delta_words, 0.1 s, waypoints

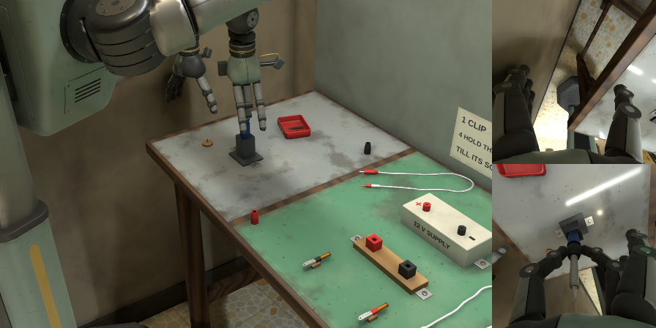R -24 659 1253, 0 100 0, 24 0 -97, 17, tips 0 -18 145, 23 83 142, 0 16 146, -23 83 143. L -173 749 1490, 0 100 0, 80 0 -60, 126, tips 0 76 145, 23 -74 147, 0 -74 147, -23 -74 147. Camera 1571, -2 54 84, 100 3 0

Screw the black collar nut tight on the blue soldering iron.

R right 0 cw 28 close 14t500513495i500496502m500482493r500496502 L right 0 tipaway 0
